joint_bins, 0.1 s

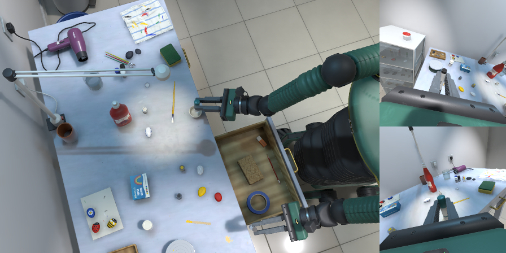R joints -22 61 -11 100 33 -49 0, 717 -160 213, 92 -22 -33, -25 -97 -3, 20. L joints 37 28 21 137 -10 -46 -2, 576 309 317, 90 9 -43, 14 -99 9, 14. Torso joints 531. Base. Camera 795 348 1573, -3 -30 -95, -100 8 0

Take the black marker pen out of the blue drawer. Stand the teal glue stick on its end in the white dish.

127 131 127 127 128 127 127 33 131 128 127 127 119 125 128 22 128 128 128 128
